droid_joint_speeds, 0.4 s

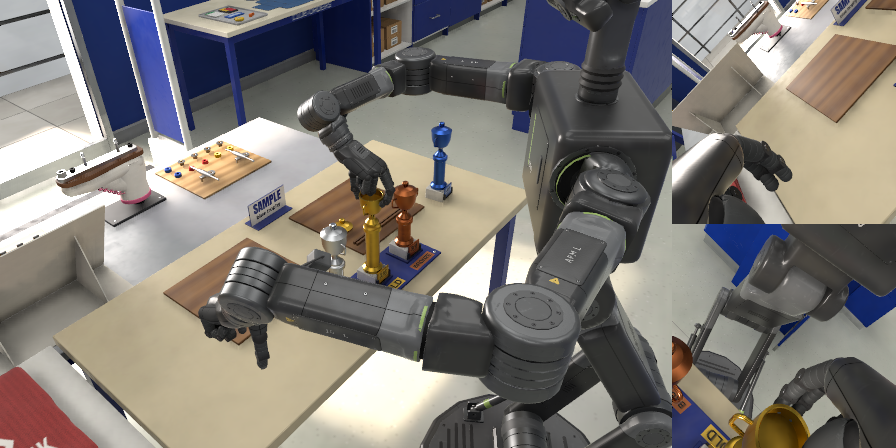R joints 88 29 -88 84 125 -100 -101, 390 -104 244, -2 0 -100, -94 34 2, 47, tips 15 16 124, 24 78 126, 6 78 125, -10 43 56, -22 42 51. L joints 101 67 -97 78 116 -64 -39, 518 397 296, 0 1 -100, -70 71 0, 65, tips 15 -7 124, 24 -87 126, 6 -87 125, -10 -40 66, -21 -39 60. Torso joints 386. Base. Camera 259 957 926, 16 -80 -58, -99 -16 -6

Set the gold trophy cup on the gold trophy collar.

[-0.01, 0.00, 0.00, 0.00, -0.01, 0.01, -0.01, 0.67, 0.000, 0.000, 0.000, 0.000, 0.000, 0.000, 0.000, 0.000, 0.000, 0.000, 0.000, 0.000, 0.000, 0.000, 0.000, 0.00, 0.00, 0.00, 0.00, 0.00, 0.00, 0.00, 0.32, 0.000, 0.000, 0.000, 0.000, 0.000, 0.000, 0.000, 0.000, 0.000, 0.000, 0.000, 0.000, 0.000, 0.000, 0.000, 0.000, 0.000, 0.000, 0.000]
